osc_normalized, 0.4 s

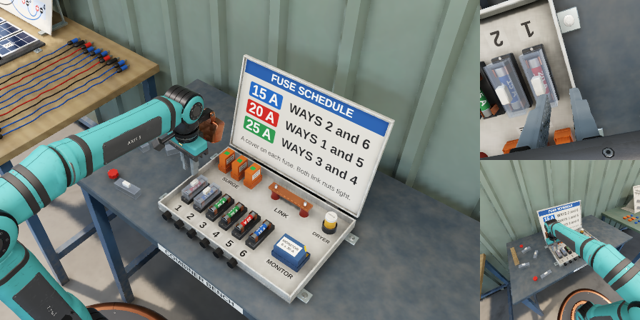R 499 -129 82, 0 0 -100, 39 92 0, 24. Camera -330 -598 1032, 67 26 -70, 35 -94 -1

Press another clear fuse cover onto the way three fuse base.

[0.412, 0.344, -0.001, 0.006, 0.001, -0.383, 0.57]
